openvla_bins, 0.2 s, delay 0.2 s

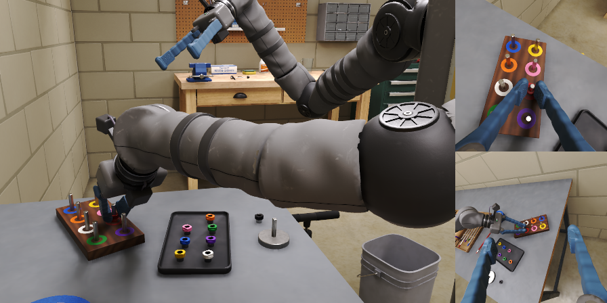R -113 -212 867, -56 71 -44, -62 0 79, 124. L -208 108 714, -42 52 75, 80 -18 57, 12. Camera 1208, 0 -96 -30

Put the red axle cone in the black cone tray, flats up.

128 128 128 128 128 128 255 128 115 124 128 128 128 19
